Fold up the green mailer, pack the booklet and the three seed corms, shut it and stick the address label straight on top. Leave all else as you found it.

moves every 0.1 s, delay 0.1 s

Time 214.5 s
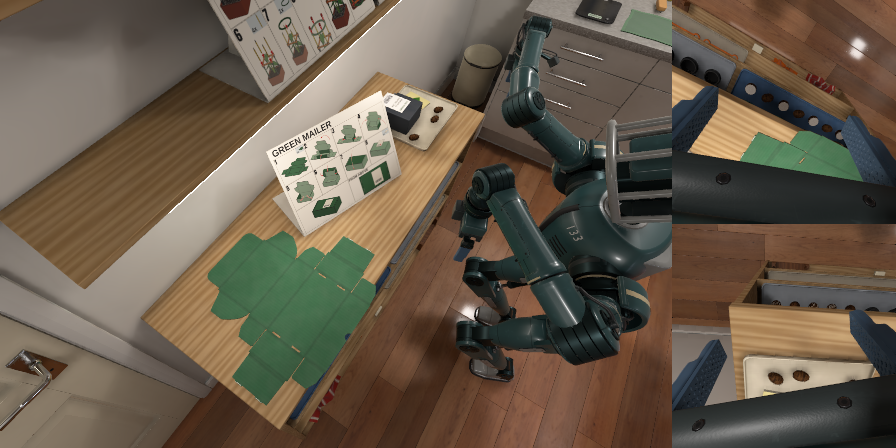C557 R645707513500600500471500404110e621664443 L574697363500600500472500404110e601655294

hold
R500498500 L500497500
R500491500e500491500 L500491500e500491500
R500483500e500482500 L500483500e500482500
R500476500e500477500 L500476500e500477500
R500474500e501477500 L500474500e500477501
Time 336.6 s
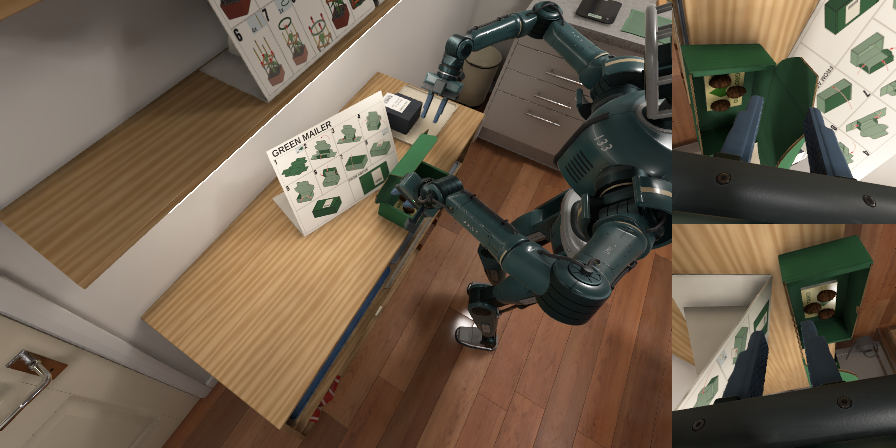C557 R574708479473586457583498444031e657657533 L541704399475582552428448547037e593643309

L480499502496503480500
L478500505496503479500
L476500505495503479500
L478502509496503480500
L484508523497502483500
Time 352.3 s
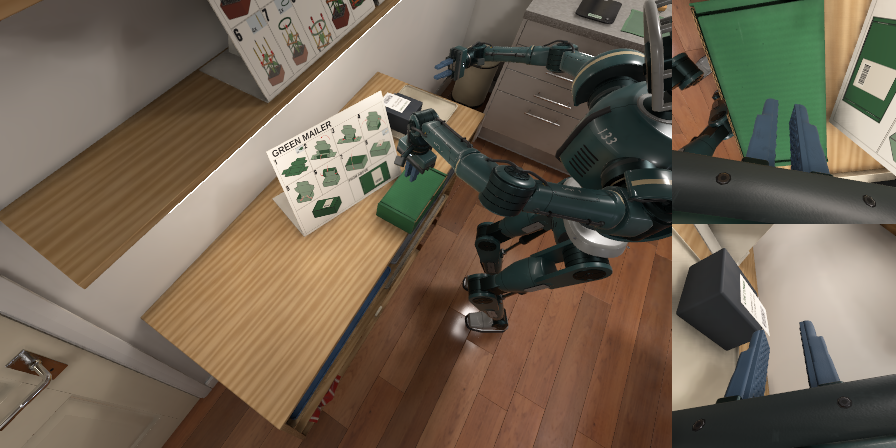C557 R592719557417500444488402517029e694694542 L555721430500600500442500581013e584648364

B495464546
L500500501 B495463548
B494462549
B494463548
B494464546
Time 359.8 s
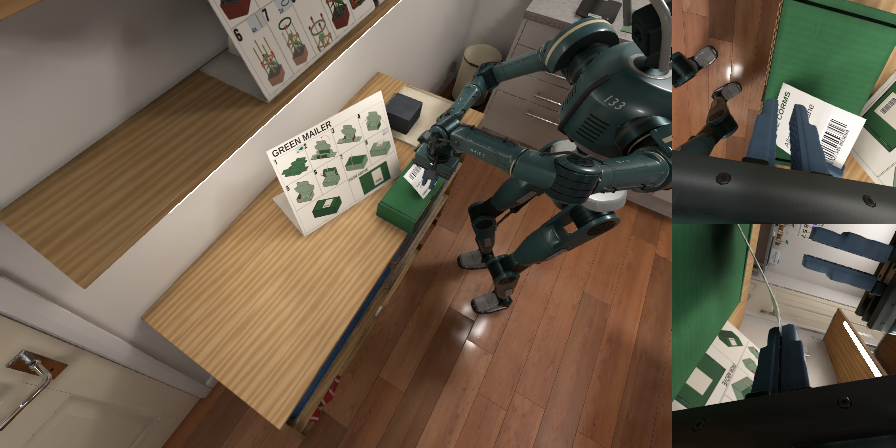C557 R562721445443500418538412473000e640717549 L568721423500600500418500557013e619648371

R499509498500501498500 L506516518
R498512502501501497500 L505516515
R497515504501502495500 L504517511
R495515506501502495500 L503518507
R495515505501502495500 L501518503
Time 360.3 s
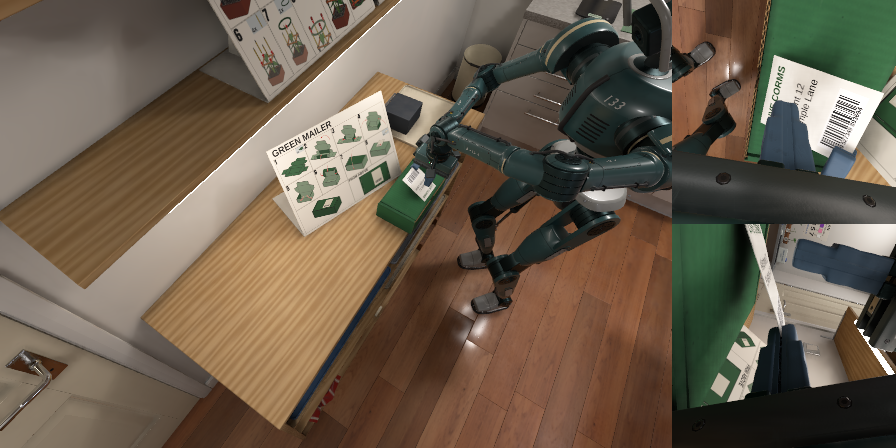C557 R561727445441504420533410471000e640718548 L570729430500600500418500557000e617652375

R496512505501501495500 L500518501
R497508503 L500517500e499505503
L500516500e499505503
L500510500
R500499500500500500510
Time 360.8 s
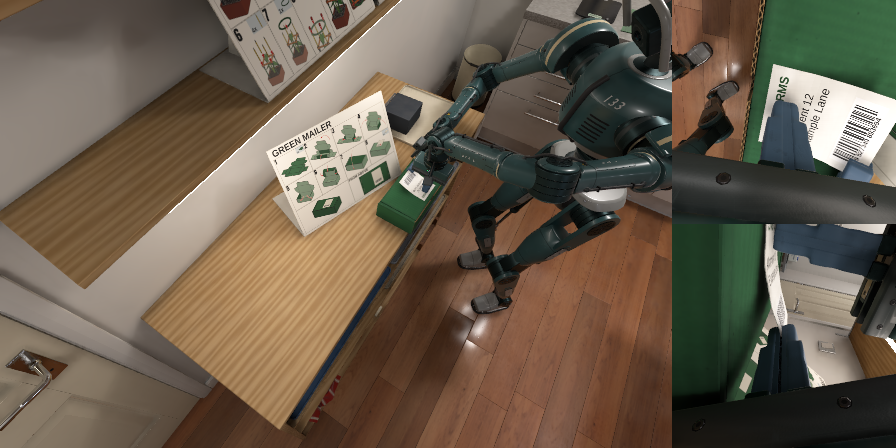C557 R559731447440508420528409470000e639718548 L570738431500600500418500558000e616656377

R500498500
R501497501
R503497505 L500501500
R506498510 L500500500
R508498513 L498493501
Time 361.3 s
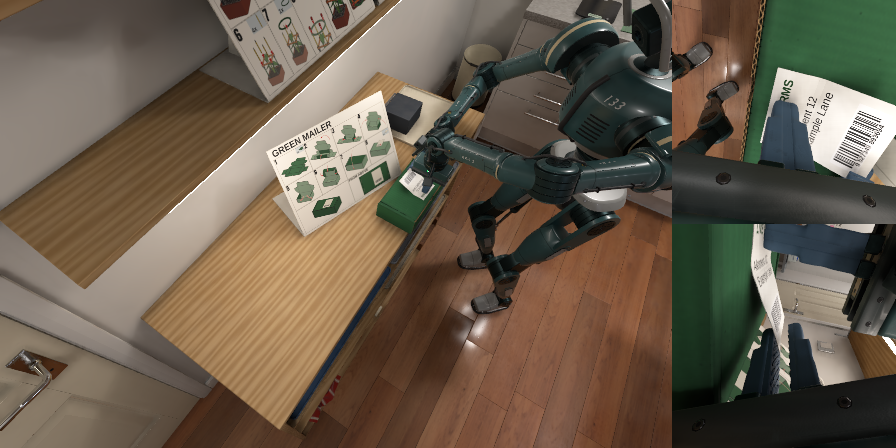C557 R560730448440508420528409470010e639717549 L570738431500600500418500558000e616657377

R512496516 L495487503
R525492528500501499500 L486487510
R539486539500501498515 L480495515
R546480540500501493500 L484507513
R548477534500502488526e528455545 L492516506
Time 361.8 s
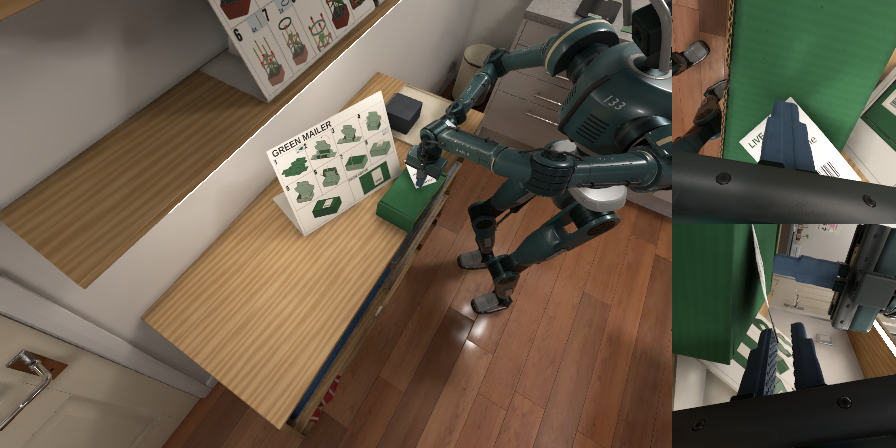C557 R573726462439510421525408469019e650712561 L564735435500600500418500558000e615657382

R548475529500503484500 L497514501
R546476526499503484500 L499505500
R529485516499502489500 L498495501
L495489503
R500499500 L486490510
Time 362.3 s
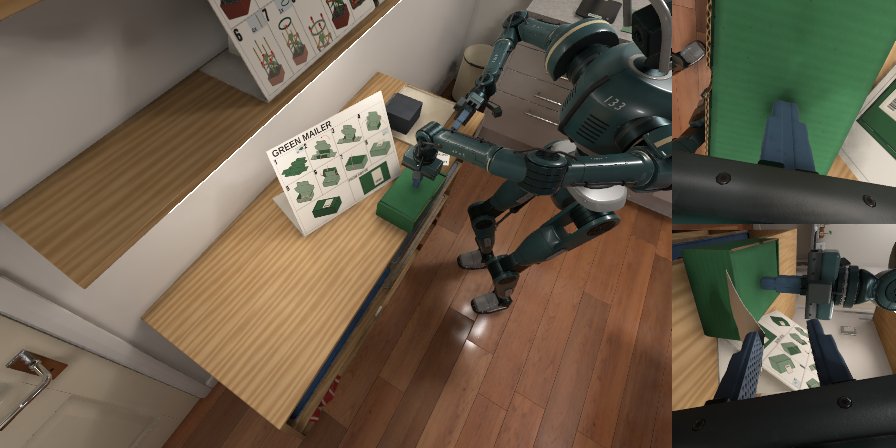C557 R593716474440524423503405468041e663688580 L563737436500600500418500558000e614661386

L480497514
L484507513
L492513506e499508517
L497511501e500503508
R500500500 L499503499e499500502
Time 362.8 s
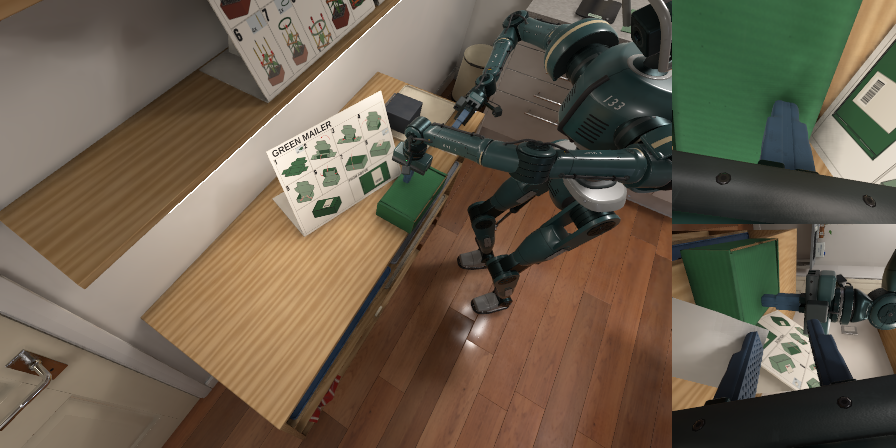C557 R593715474440523423503405469041e663688580 L556738441500600500418500558000e613664397

L500493499
L501480495
L502465480
L503460462500500500512
L500465449
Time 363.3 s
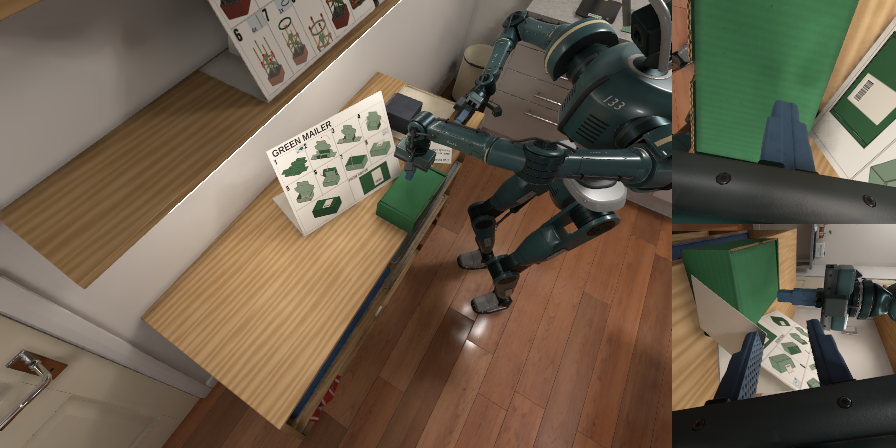C557 R593716474440523423503405469041e663688580 L557728436500600500418500558000e614659392

L498475443500500500524e509481457
L496483439e511486460
L494486438500500500520e512491463
L494487437e512496466
L494488441e512497471
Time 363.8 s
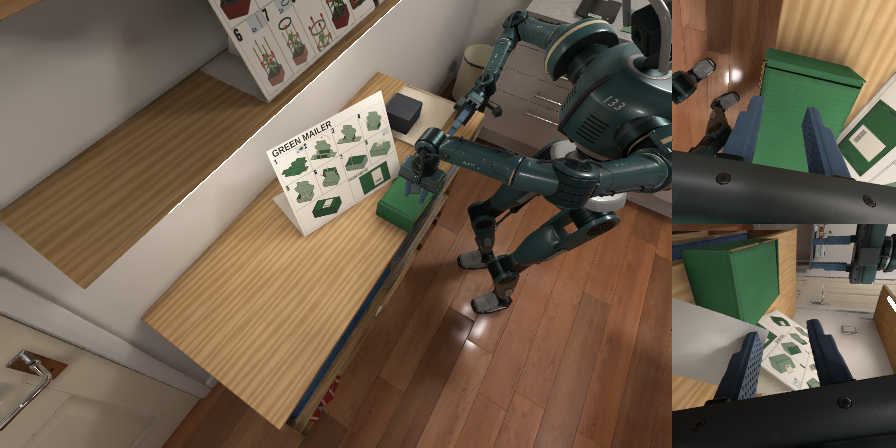C557 R593715474440523423503405469041e663688580 L555717405500600500418499558040e619650369

L497492462
L499497486
hold
hold
hold
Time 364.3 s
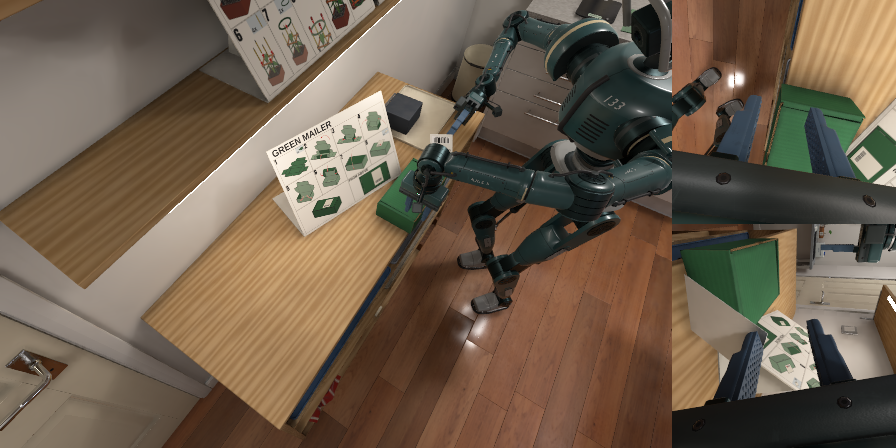C557 R593716474440523423503405469041e663688580 L554714392500600500418500558040e622650361

hold
hold
R501500499
hold
hold
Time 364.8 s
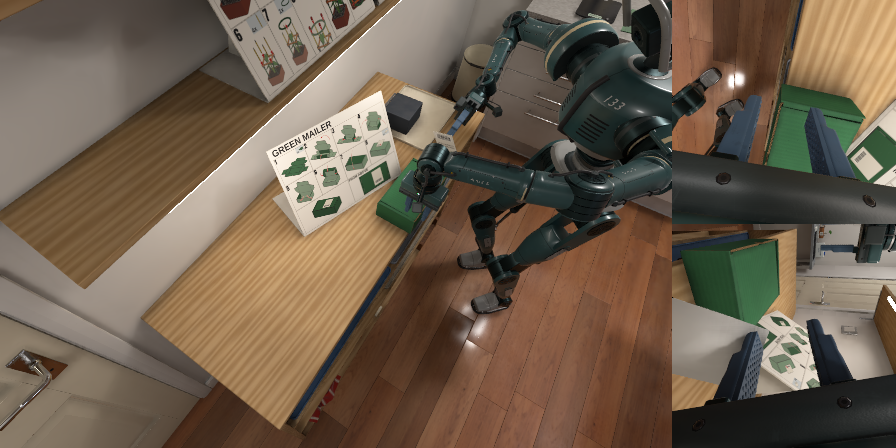C557 R593716474440523423503405469041e663688580 L554714392500600500418500557040e622650361

hold
hold
hold
hold
hold
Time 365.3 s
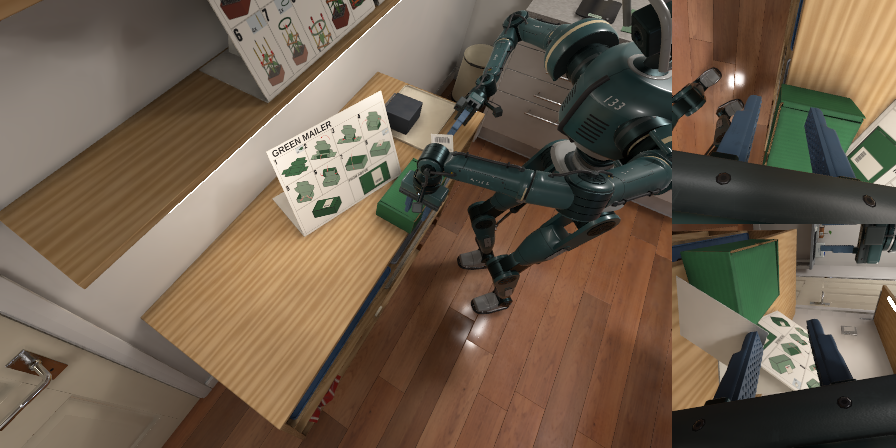C557 R593716474440523423503405469041e663688580 L554714392500600500418500557040e622650361

hold
hold
hold
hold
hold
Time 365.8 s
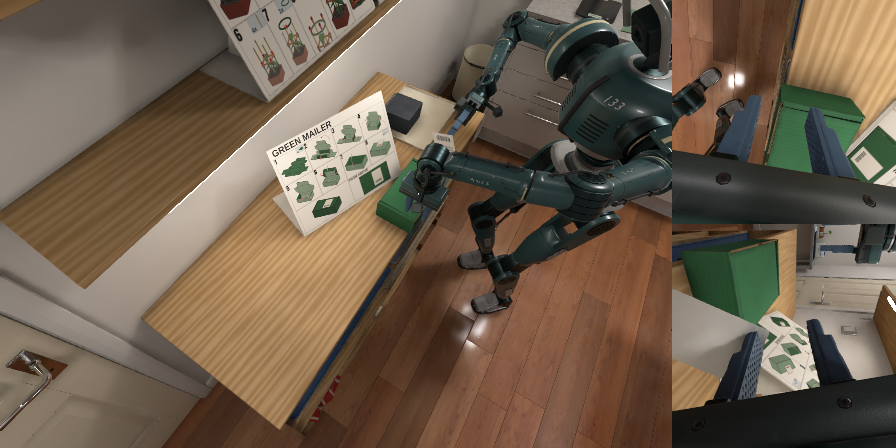C557 R593716474440523423503405469041e663688580 L554714392500600500418500557040e622650361

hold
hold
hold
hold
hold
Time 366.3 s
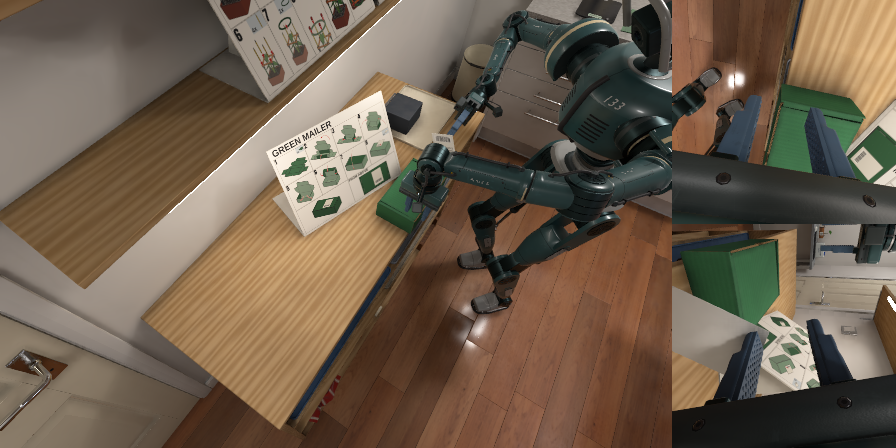C557 R593716474440523423503405469041e663688580 L554714392500600500418500557040e622650361

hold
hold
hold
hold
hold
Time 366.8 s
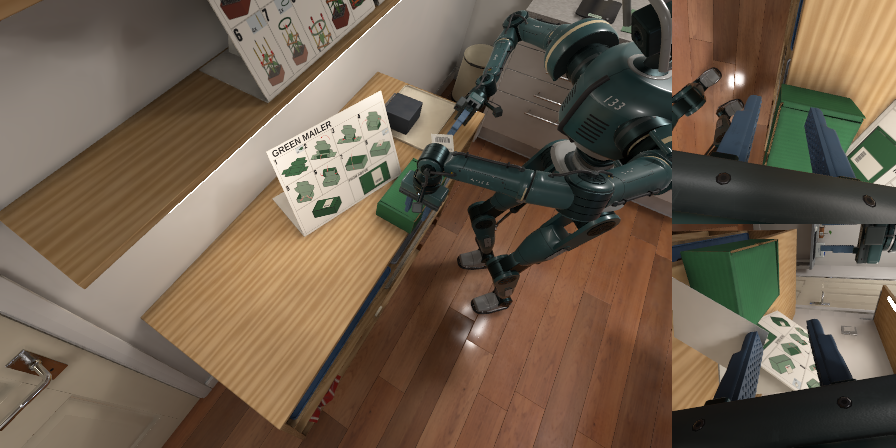C557 R593716474440523423503405469041e663688580 L554714392500600500418500557040e622650361

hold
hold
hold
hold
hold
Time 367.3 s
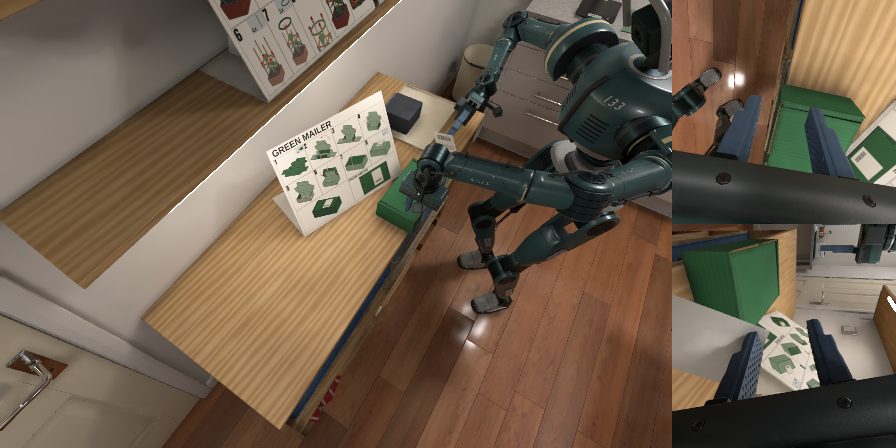C557 R593716474440523423503405469041e663688580 L554714392500600500418500557040e622650361

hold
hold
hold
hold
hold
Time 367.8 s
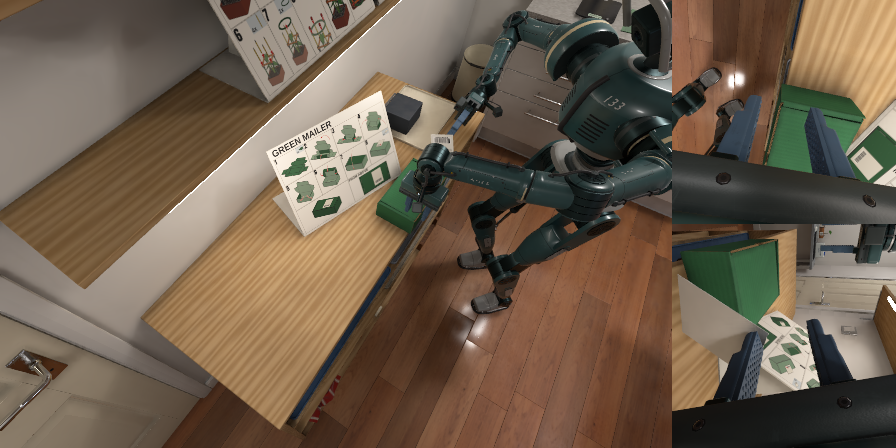C557 R593716474440523423503405469041e663688580 L554714392500600500418500557040e622650361

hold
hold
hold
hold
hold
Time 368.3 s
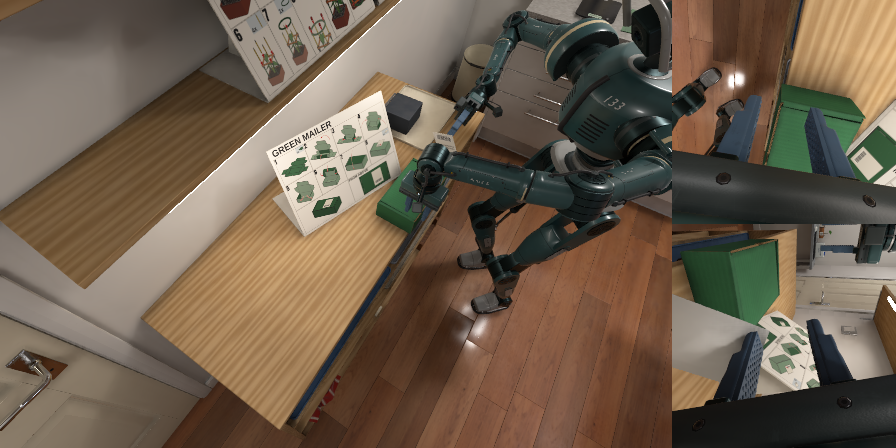C557 R593716474440523423503405469041e663688580 L554714392500600500418500557040e622650361

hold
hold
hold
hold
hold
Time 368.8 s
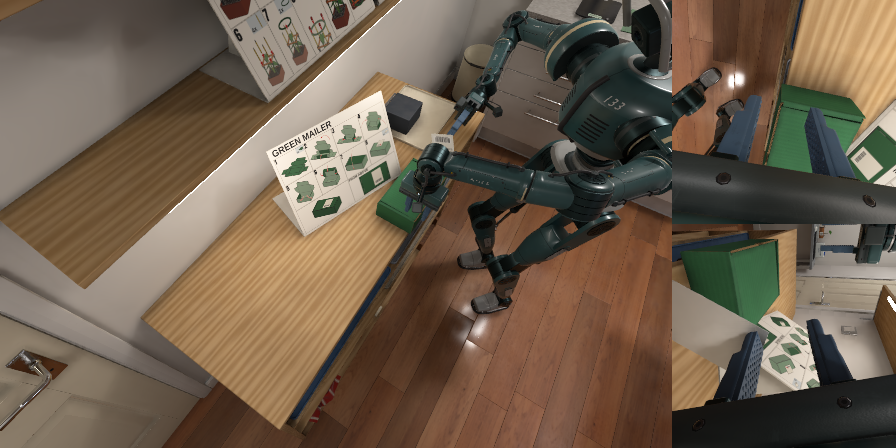C557 R593716474440523423503405469041e663688580 L554714392500600500418500557040e622650361

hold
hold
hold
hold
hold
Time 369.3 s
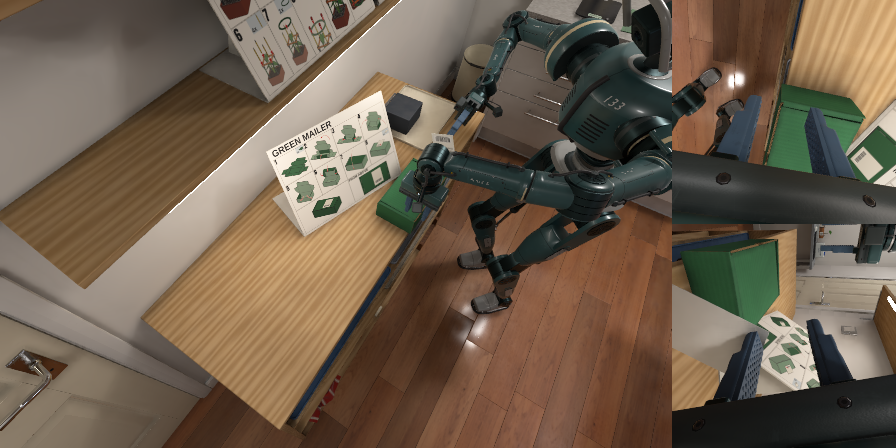C557 R593716474440523423503405469041e663688580 L554714392500600500418500557040e622650361

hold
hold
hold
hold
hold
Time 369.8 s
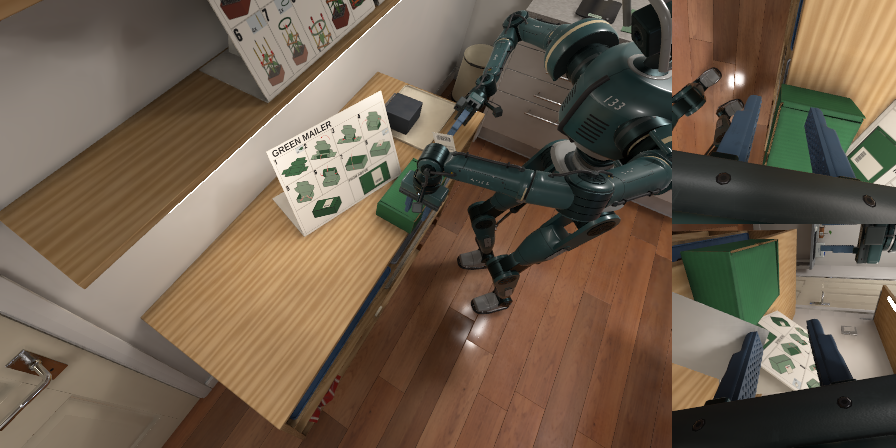C557 R593716474440523423503405469041e663688580 L554714392500600500418500557040e622650361

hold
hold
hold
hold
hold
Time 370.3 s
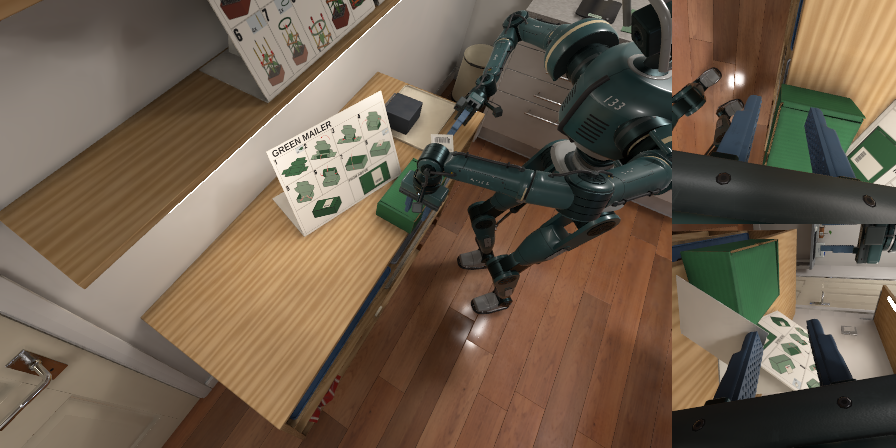C557 R593716474440523423503405469041e663688580 L554714392500600500418500557040e622650361

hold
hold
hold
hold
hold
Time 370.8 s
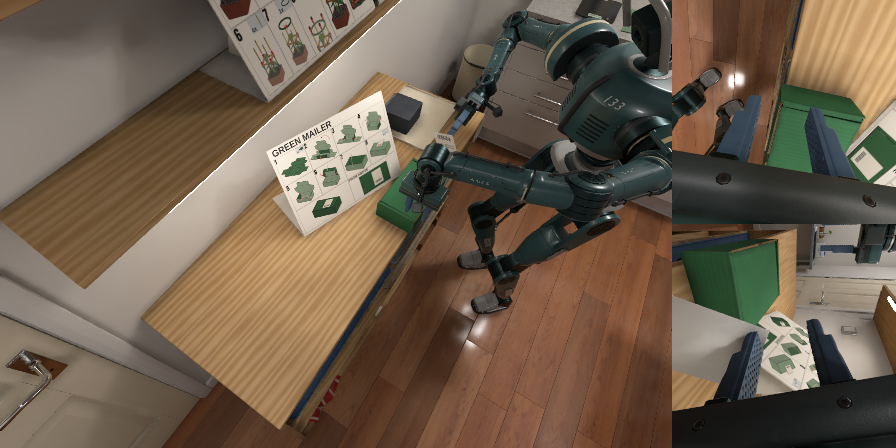C557 R593716474440523423503405469041e663688580 L554714392500600500418500557040e622650361

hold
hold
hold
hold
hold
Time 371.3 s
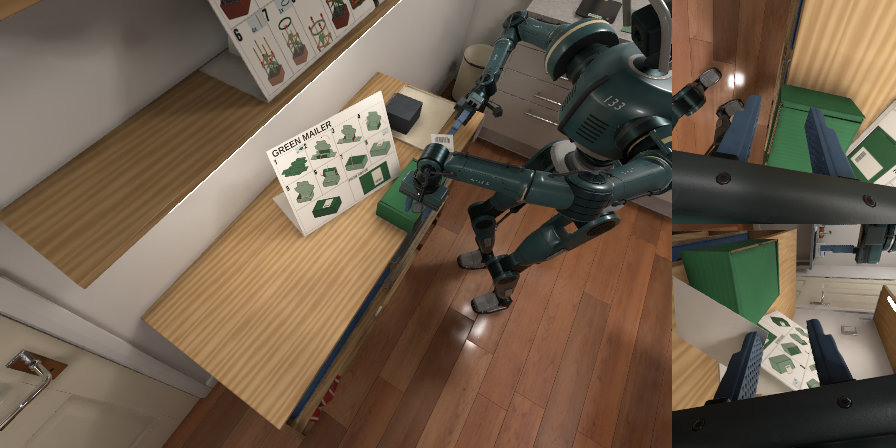C557 R593716474440523423503405469041e663688580 L554714392500600500418500557040e622650361

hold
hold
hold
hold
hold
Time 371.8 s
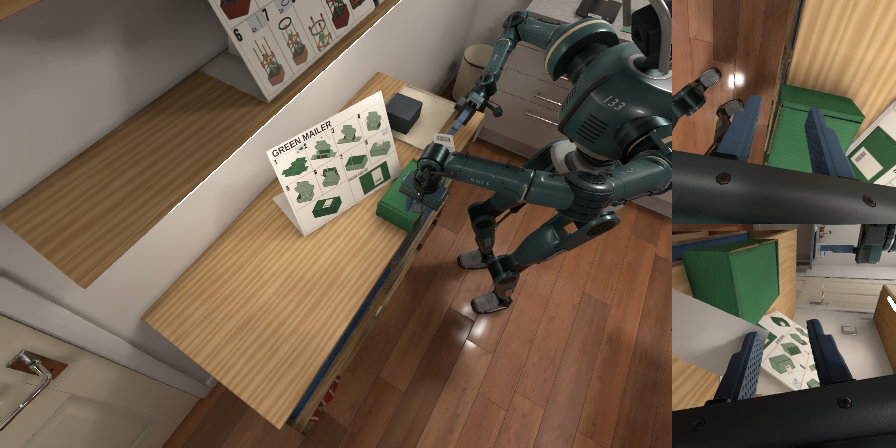C557 R593716474440523423503405469041e663688580 L554714392500600500418500557040e622650361

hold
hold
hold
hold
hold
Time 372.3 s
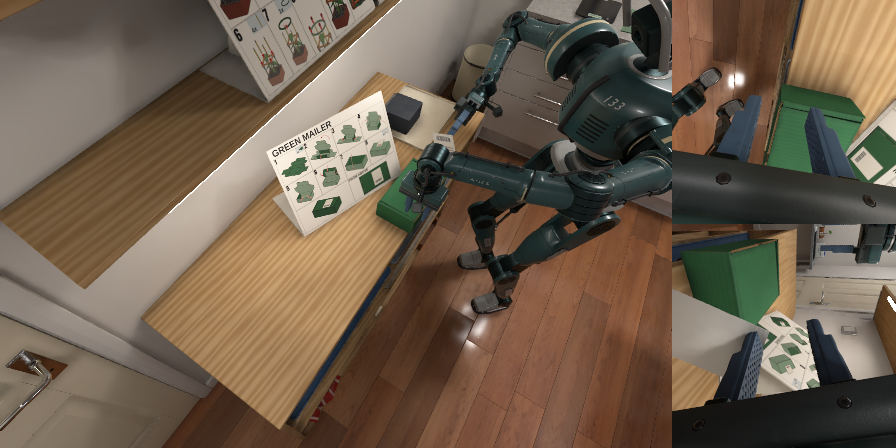C557 R593716474440523423503405469041e663688580 L554714392500600500418500557040e622650361

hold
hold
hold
R499488496500500500489 L500496510497486499500
R499477492500500500480 L500491520495473499500
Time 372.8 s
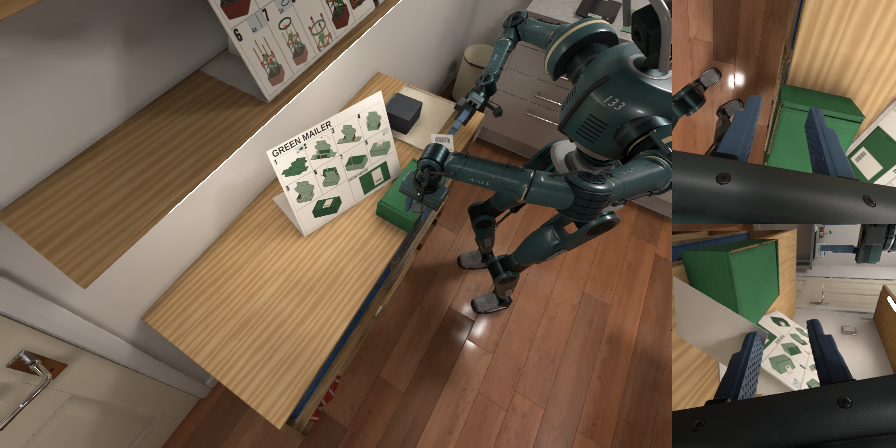C557 R593715474440523423503405469041e663688580 L554714392500600500417500556040e622650361

R497474489 L501489525494467499500
R495479487 L501490524494466499500e493491527
R492484481 L501489524494466499500e493491530
R489490476 L501489524494466499503e493494531
R487494473 L501490524495466498500e494498532
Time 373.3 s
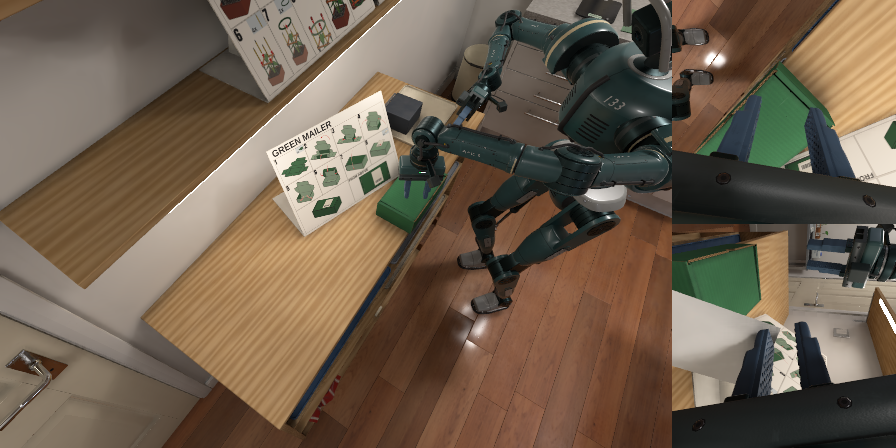C557 R591704466440524423503405469021e655687578 L554708405504599490400504500040e618646374

R485497471 L501489524495466498500
R484498470 L501489524494466499500
R484498470 L502490524494466499500
R484498471 L502491525495467499500
R484498471e473511472 L503491525495470499500
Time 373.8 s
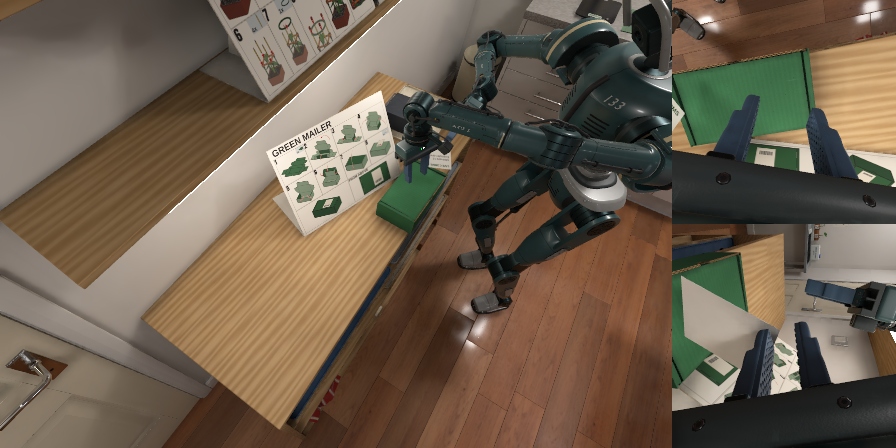C557 R583703451440524423503405469021e639698566 L555703418514598486419503441043e615646392

R484498471e474508472 L506494525496476499500
R485498472 L509497525497483499500
R487498477 L512500525498491499500
R489499482 L515502527
R490500486 L516503528e502492502
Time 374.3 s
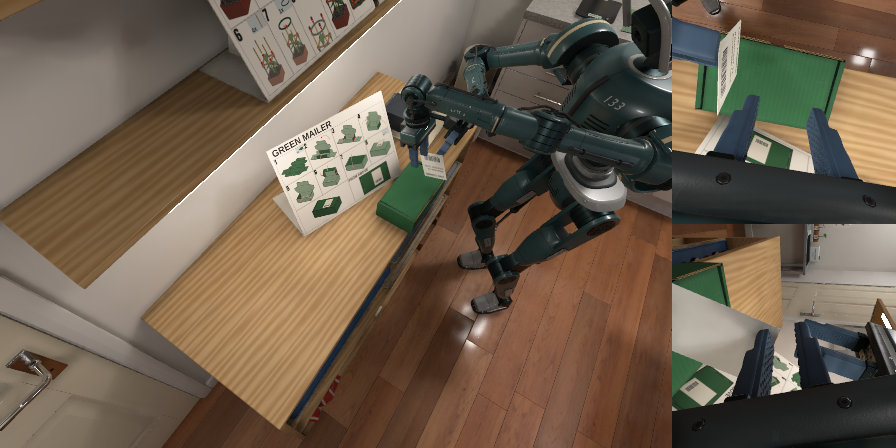C557 R575702437440524423503405469021e627702552 L559701431520597486442500418043e616649406

R492500488 L515503525e502492503
R495500493 L509502516
L504501506
hold
hold
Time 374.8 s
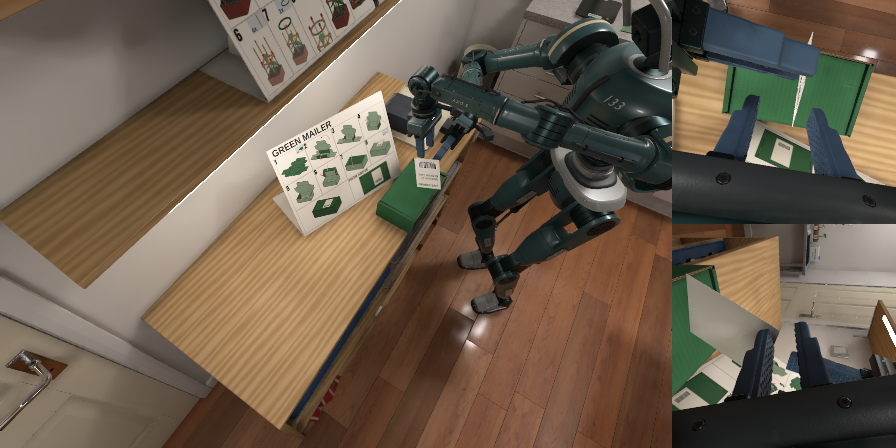C557 R572702433440524423503405469021e624703546 L564702440520597486442500419043e617647407

hold
R500500500
hold
hold
hold
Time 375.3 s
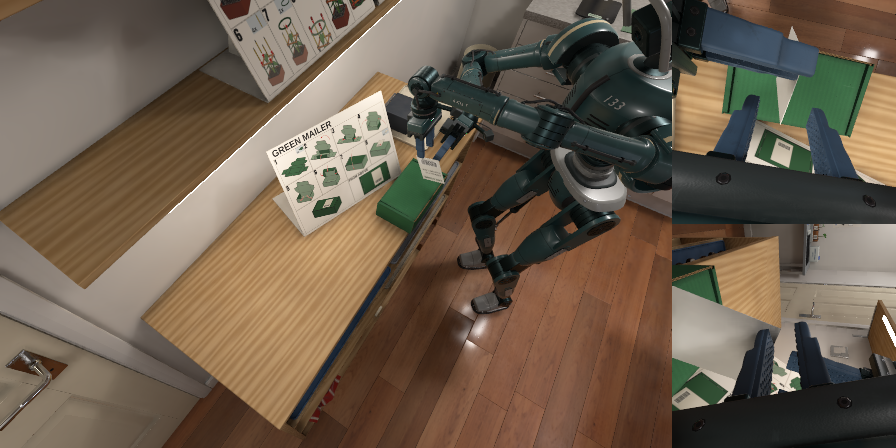C557 R572702433440524423503405469021e624703546 L564702439520597486442500419043e616647407

hold
hold
hold
hold
hold
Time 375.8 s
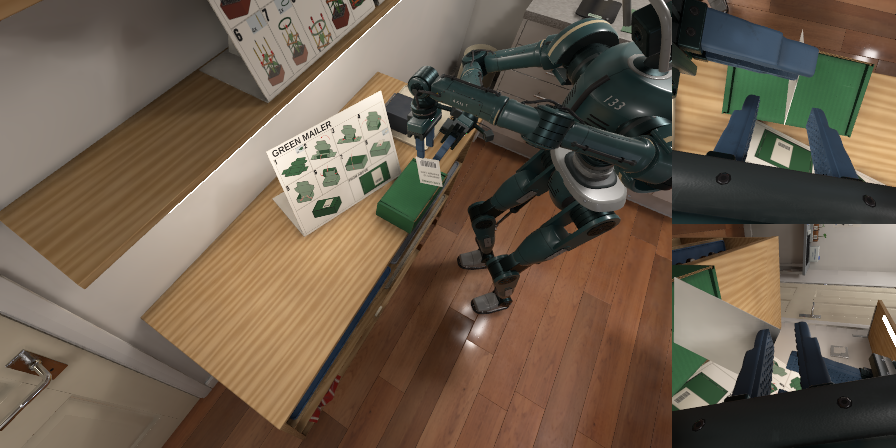C557 R572702433440524423503405469021e624703546 L564702439520597486442500419043e616647407

hold
hold
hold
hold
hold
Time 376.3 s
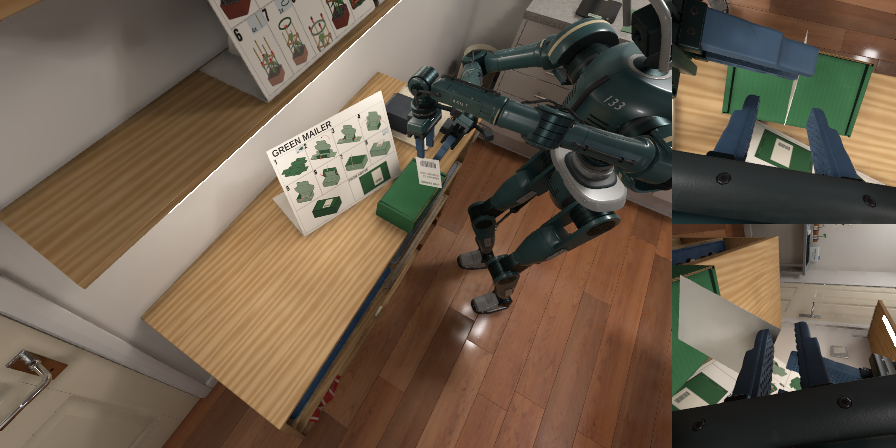C557 R572702433440524423503405469021e624703546 L564702439520597486442500419043e616647407

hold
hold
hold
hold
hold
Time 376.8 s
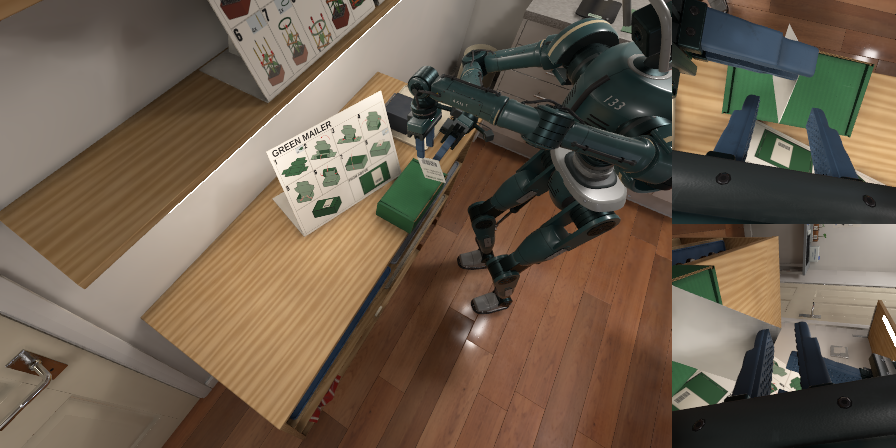C557 R572702433440524423503405469021e624703546 L564702439520597486442500419043e616647407

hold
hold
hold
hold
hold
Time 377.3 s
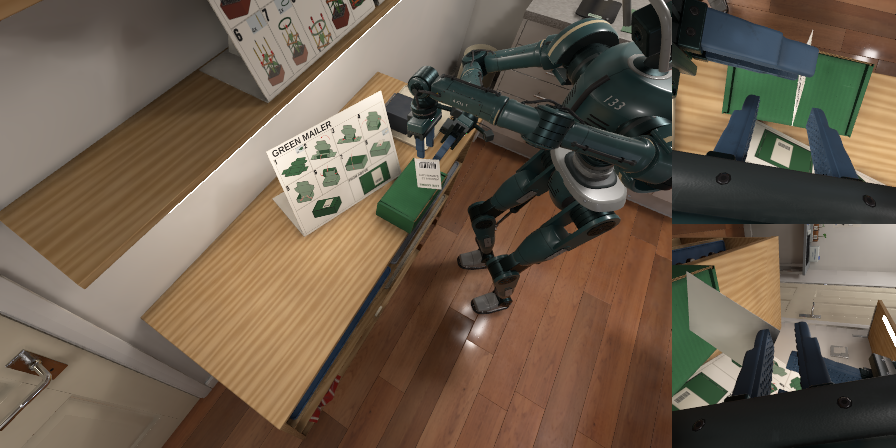C557 R572702433440524423503405469021e624703546 L564702439520597486442500419043e616647407

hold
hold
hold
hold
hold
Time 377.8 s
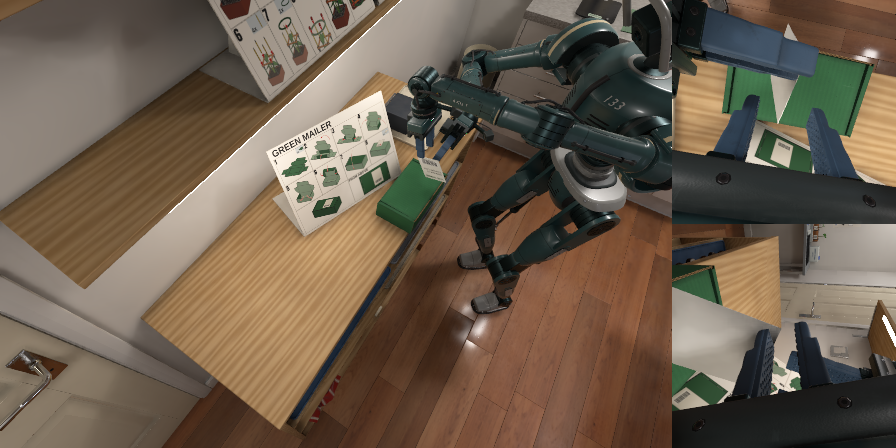C557 R572702433440524423503405469021e624703546 L564702439520597486442500419043e616647407

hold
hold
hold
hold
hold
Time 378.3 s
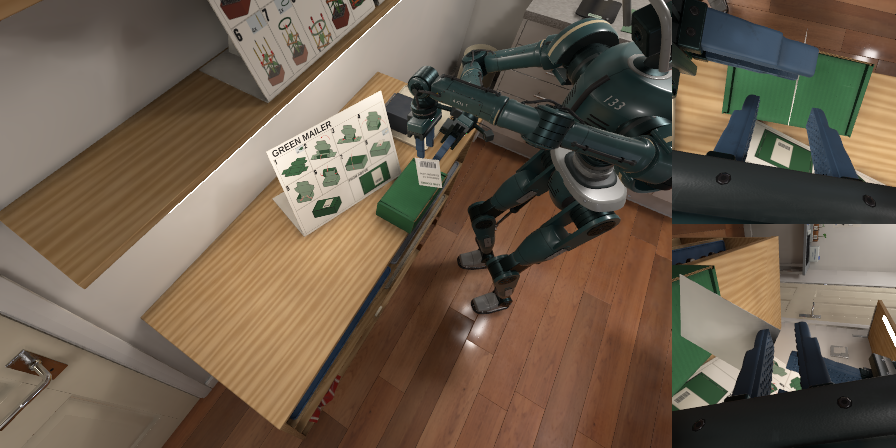C557 R572702433440524423503405469021e624703546 L564702439520597486442500419043e616647407

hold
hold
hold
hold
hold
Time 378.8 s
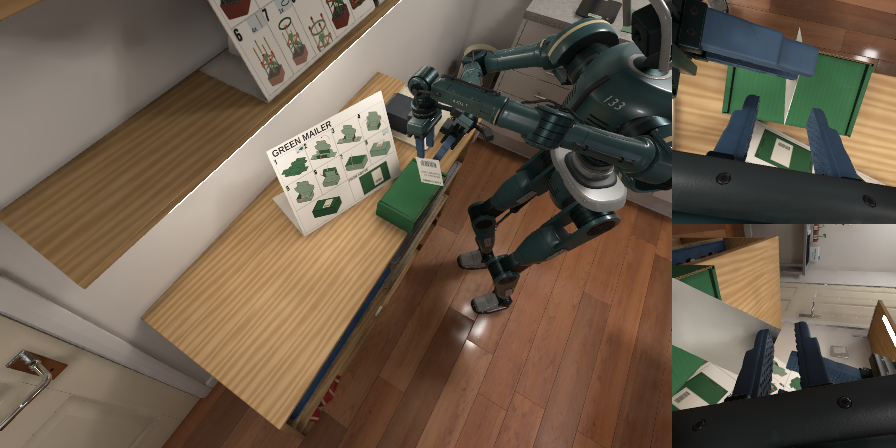C557 R572702433440524423503405469021e624703546 L564702439520597486442500419043e616647407

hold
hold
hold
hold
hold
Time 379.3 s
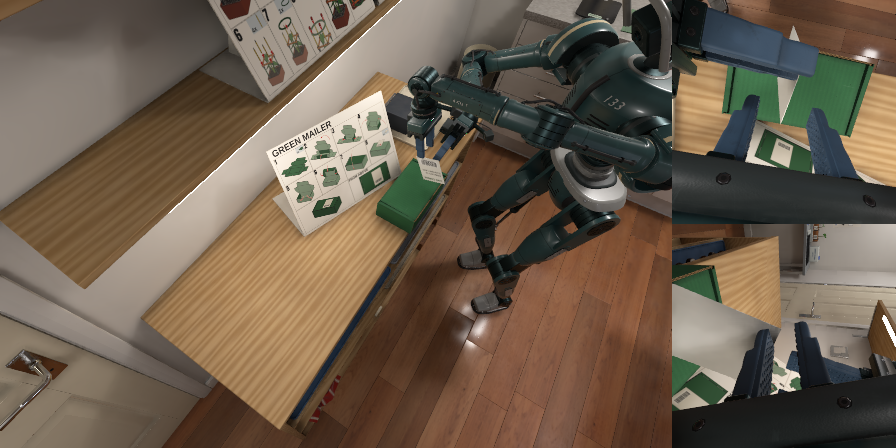C557 R572702433440524423503405469021e624703546 L564702439520597486442500419043e616647407

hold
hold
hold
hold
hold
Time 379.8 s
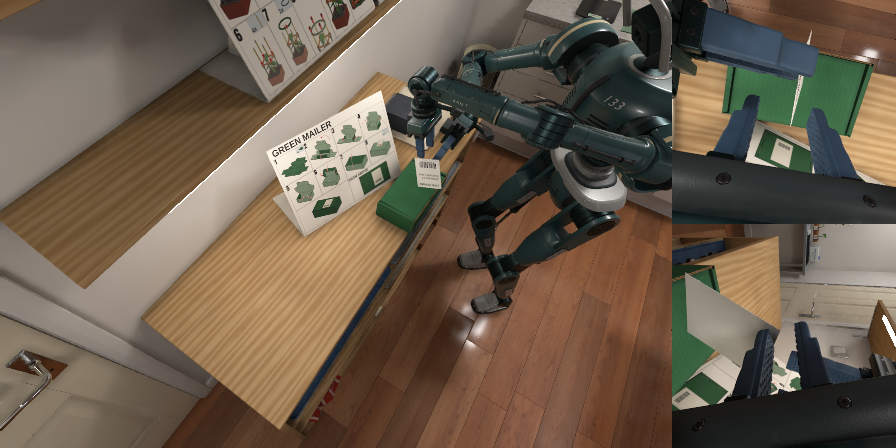C557 R572702433440524423503405469021e624703546 L564702439520597486442500419043e616647407

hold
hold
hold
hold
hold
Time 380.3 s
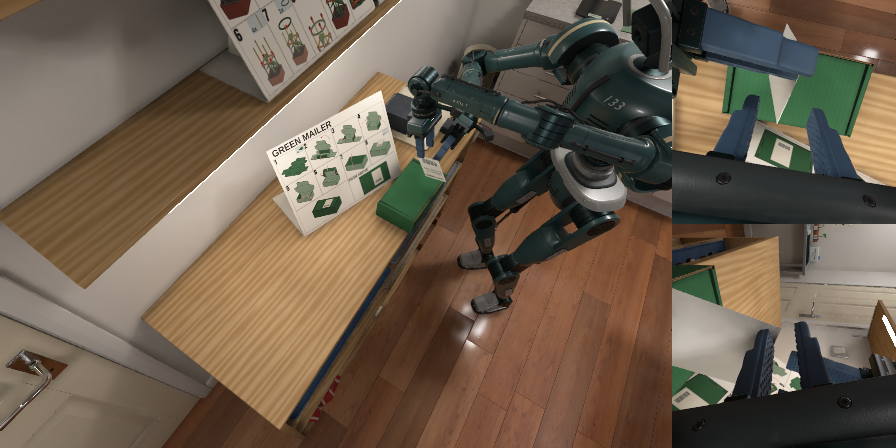C557 R572702433440524423503405469021e624703546 L564702439520597486442500419043e616647407

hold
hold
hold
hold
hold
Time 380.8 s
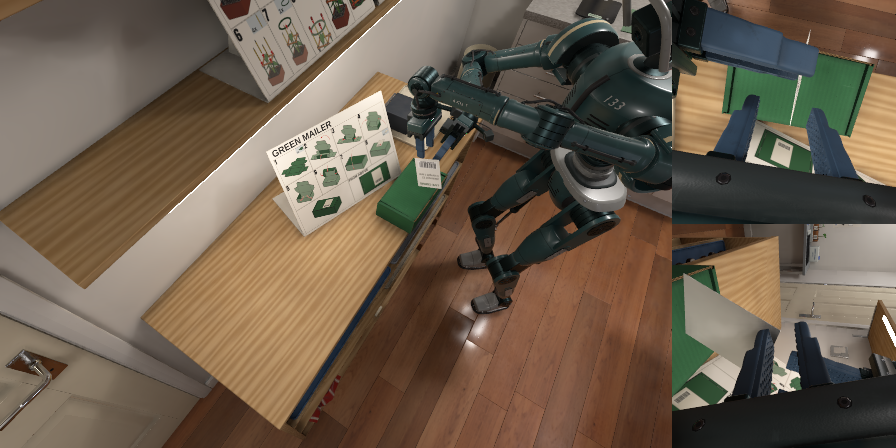C557 R572702433440524423503405469021e624703546 L564702439520597486442500419043e616647407

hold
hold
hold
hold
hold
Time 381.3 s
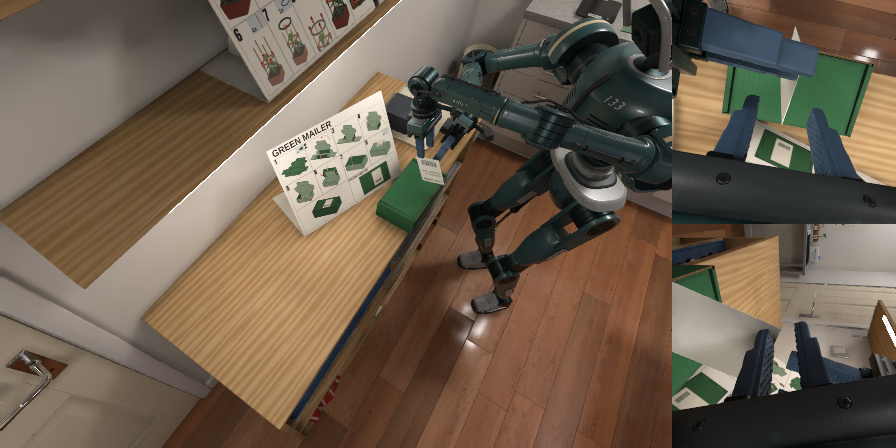C557 R572702433440524423503405469021e624703546 L564702439520597486442500419043e616647407

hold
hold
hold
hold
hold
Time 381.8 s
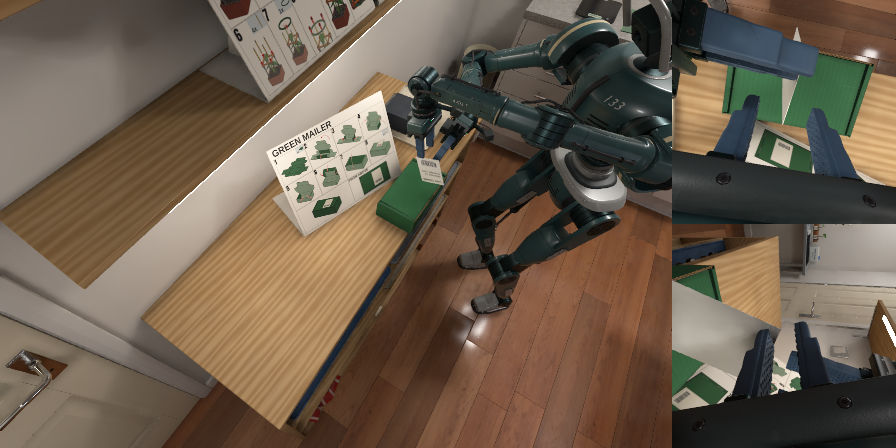C557 R572702433440524423503405469021e624703546 L564702439520597486442500419043e616647407

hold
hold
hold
L502509498500500500492
L504518497500500500483
